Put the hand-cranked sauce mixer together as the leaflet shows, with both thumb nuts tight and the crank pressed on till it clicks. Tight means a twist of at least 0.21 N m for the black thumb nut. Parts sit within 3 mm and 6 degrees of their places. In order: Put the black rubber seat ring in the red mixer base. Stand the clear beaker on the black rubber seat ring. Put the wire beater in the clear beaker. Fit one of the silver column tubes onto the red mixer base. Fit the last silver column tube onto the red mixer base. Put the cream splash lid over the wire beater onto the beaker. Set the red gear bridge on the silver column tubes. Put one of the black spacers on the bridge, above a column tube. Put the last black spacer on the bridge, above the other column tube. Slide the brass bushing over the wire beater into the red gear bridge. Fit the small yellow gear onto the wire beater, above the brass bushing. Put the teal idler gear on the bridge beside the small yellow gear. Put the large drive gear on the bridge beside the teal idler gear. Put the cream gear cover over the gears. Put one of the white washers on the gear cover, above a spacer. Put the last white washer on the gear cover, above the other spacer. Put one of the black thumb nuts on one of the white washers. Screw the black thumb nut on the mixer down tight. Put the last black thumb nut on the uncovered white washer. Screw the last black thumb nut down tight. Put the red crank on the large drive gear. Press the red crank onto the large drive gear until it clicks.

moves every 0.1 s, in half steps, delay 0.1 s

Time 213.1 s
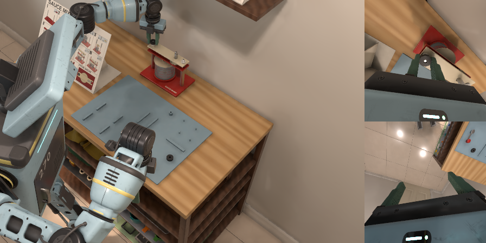C550 R483768406500600501515499599110e447746347 L481822629500600501593501464027e413763593

L500500500500562500500
L500500500500522500500
hold
hold
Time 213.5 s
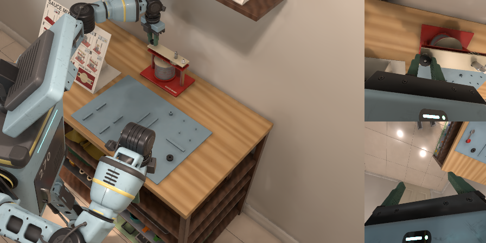C550 R483768406500600501515499599110e447746347 L481822629500600500572501431027e413763593

L500500500500452500510
L500500500500406500508
L500500500500392500500
L500500500500392500500
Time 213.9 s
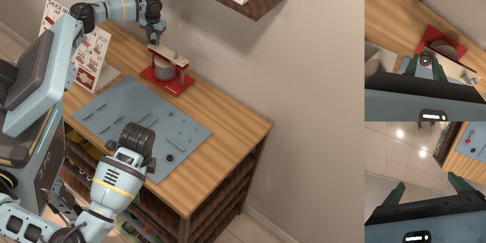C550 R483768406500600501515499599110e447746347 L481822629500600501595501470035e413763593

L500500500500390500500
L500500500500390500500
L500500500500390500500
L500500500500390500500
